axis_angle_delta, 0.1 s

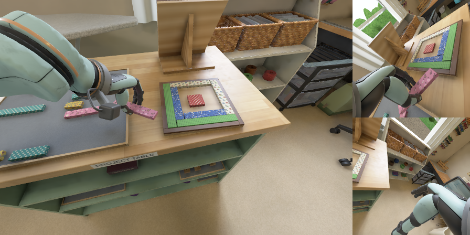R 405 -334 985, -1 10 -99, 82 -56 -7, 81, tips 13 -10 103, 18 89 104, 3 90 105. L 566 108 848, 8 1 -100, -92 39 -7, 20, tips 13 -22 104, 18 -55 105, 3 -55 105. Base. Camera 325 -1 1092, 64 0 -77, 0 -100 0

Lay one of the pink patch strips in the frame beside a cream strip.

right position: 0.0 0.0 0.0
left position: 2.2 -4.5 0.0; rotation: -0.04 -0.20 -0.98 12.3; gripper: 0.6; thumb: 0.1 -1.0 -0.3; index: 0.0 0.7 -0.2; middle: 0.0 0.3 -0.1
base: 0.0 0.0 0.0
